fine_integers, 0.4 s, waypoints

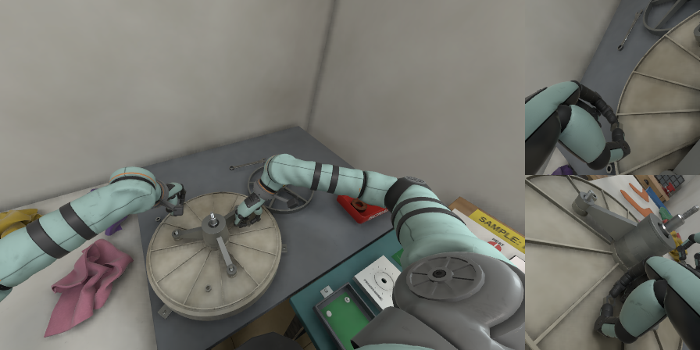R 423 -196 43, 0 0 -100, 9 100 0, 4, tips 15 27 91, 15 50 92, 5 36 62. L 533 -35 91, 0 0 -100, -84 55 0, 3, tips 15 -27 91, 16 -48 92, 5 -38 53. Base. Head -30 38. Camera 116 -44 561, 62 -39 -68, -49 -87 4
42321,-19558,4263,-1375,-31356,-32,371,1453,2675,9072,1509,4995,9153,527,3616,6199,53330,-3507,9148,-14931,27627,-70,328,1470,-2685,9067,1606,-4792,9216,535,-3754,5302,0,0,0,-5170,6658

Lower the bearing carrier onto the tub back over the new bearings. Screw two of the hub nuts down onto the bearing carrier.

42320,-19589,4213,-1374,-31359,-24,0,1554,3261,8741,1635,4370,8821,527,3616,5899,53356,-3546,9187,-14931,27626,-67,0,1568,-3547,8688,1712,-3892,8618,537,-3760,5298,0,7,0,-5188,6652
